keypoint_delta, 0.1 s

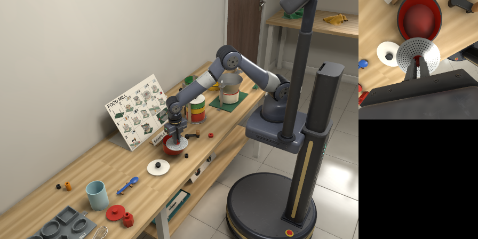R -71 1054 1270, 0 100 0, 81 0 59, 11. Base. Camera 1182, -3 59 81, 100 5 0

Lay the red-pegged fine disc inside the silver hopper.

R499500500509500506492500494 B504437500
